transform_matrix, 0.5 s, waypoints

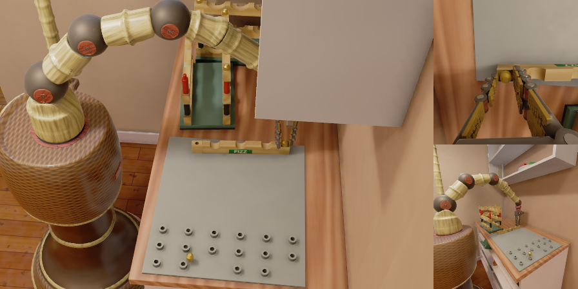R 741 184 69, 1 0 -100, -98 -21 -1, 29. Base. Camera 780 -1079 1484, -14 64 -76, 98 21 -1
matrix: 0.214 -0.977 0.013 0.741 -0.977 -0.214 -0.002 0.184 0.004 -0.012 -1.000 0.069; gripper: 0.029
base: 0.000 0.000 0.000

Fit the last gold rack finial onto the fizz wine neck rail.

matrix: 0.214 -0.977 0.012 0.741 -0.977 -0.214 -0.002 0.184 0.005 -0.011 -1.000 0.078; gripper: 0.038
